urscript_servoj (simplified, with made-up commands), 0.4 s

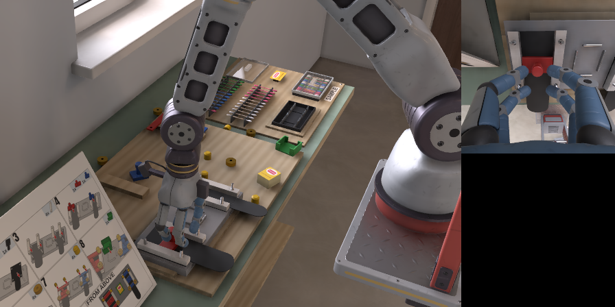R joints -22 41 124 -1 15 111, 670 163 74, 0 0 -100, 2 -100 0, 27, tips 18 -22 146, 18 21 146, -18 21 146, -18 -21 146. Torso joints 462. Camera 245 1003 899, 30 -77 -56, -91 -40 6
servoj([-0.3769, 0.7091, 2.1684, -0.0123, 0.2607, 1.9435])
rq_move(200)
set_thumb([0.018, -0.022, 0.146])
set_index([0.018, 0.021, 0.146])
set_middle([-0.018, 0.021, 0.146])
set_ring([-0.018, -0.021, 0.146])
set_torso([0.462])

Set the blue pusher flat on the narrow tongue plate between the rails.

servoj([-0.3600, 0.6665, 2.1625, -0.0099, 0.3097, 1.9417])
